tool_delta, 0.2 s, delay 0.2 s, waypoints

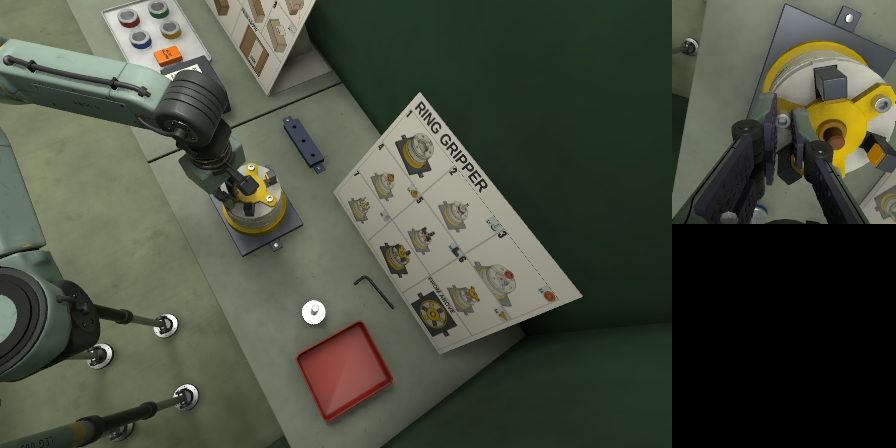R -136 629 291, 0 100 0, 61 -1 79, 11. Base. Camera 760, 10 93 35, 99 -11 0

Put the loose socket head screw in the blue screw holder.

R500499500500500568507 B500500499
